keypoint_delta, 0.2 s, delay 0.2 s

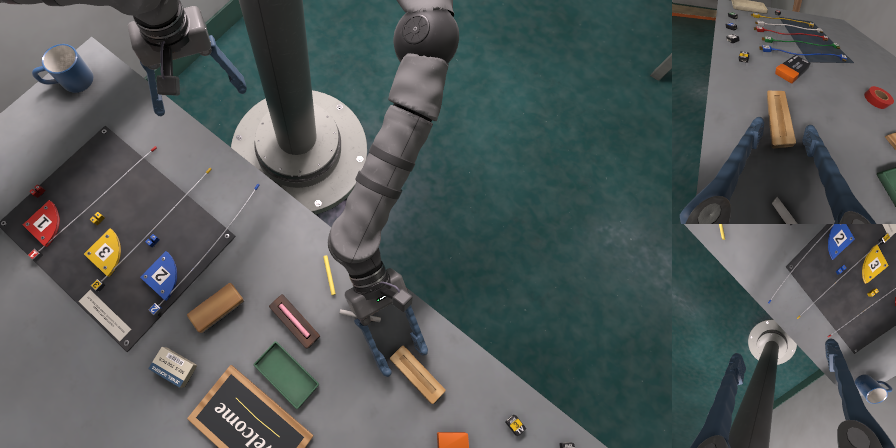R -235 680 448, 0 100 0, -95 0 -30, 124. L 112 907 36, 36 58 -73, -88 -5 -48, 62. Camera 931, -1 95 31, 100 1 0

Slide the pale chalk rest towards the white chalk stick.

R500500500 L500500500524502514475499487
